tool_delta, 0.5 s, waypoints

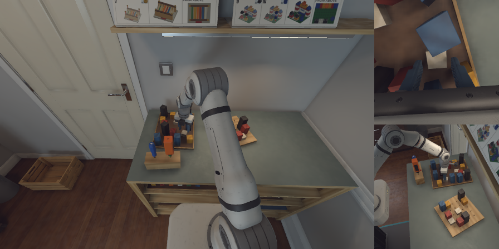R -18 695 623, 0 100 0, 94 0 -34, 47. Base. Camera 755, 0 72 69, 100 0 0

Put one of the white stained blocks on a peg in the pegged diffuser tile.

R499500529500500500500 B500500500
